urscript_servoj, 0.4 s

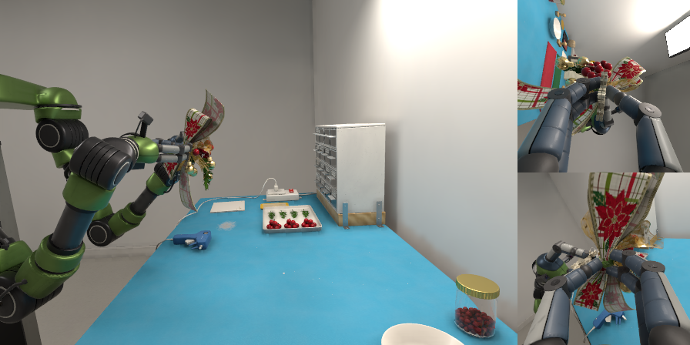R joints 10 28 116 -76 90 -108, 598 -79 317, 60 80 -8, 74 -59 -31, 4, tips 0 -10 143, 12 15 147, -12 8 144. L joints -8 13 122 106 -31 109, 598 -6 309, 59 -81 8, -1 9 100, 0, tips 0 8 143, 12 -9 146, -12 -9 146. Torso joints 425. Camera 808 -790 364, -3 99 -17, 100 2 -6
servoj([0.1773, 0.4964, 2.0306, -1.3309, 1.5670, -1.8762]) # right
rq_move(246) # right
set_thumb([0.000, -0.010, 0.143]) # right
set_index([0.012, 0.015, 0.147]) # right
set_middle([-0.012, 0.008, 0.144]) # right
servoj([-0.1370, 0.2182, 2.1280, 1.8479, -0.5386, 1.9073]) # left
rq_move(254) # left
set_thumb([0.000, 0.008, 0.143]) # left
set_index([0.012, -0.009, 0.146]) # left
set_middle([-0.012, -0.009, 0.146]) # left
set_torso([0.425])

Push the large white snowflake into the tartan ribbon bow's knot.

rq_move(255) # right
set_thumb([0.000, 0.007, 0.134]) # right
set_index([0.012, -0.004, 0.139]) # right
set_middle([-0.012, -0.005, 0.139]) # right
servoj([-0.1575, 0.2128, 2.1365, 1.8356, -0.5236, 1.9058]) # left
set_thumb([0.000, -0.019, 0.126]) # left
set_index([0.012, 0.015, 0.134]) # left
set_middle([-0.012, 0.014, 0.134]) # left
